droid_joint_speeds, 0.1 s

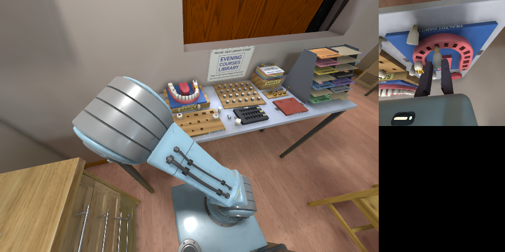R joints -73 31 -33 112 3 30 22, 431 350 1005, 33 5 -94, -14 99 0, 18. Torso joints 551. Base. Head -14 51. Camera 14 166 1533, 61 -16 -78, -25 -97 0

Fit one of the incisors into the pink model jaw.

[0.01, 0.02, 0.02, 0.01, 0.02, -0.03, 0.01, 0.84, 0.000, 0.000, 0.000, 0.00, 0.00, 0.00]
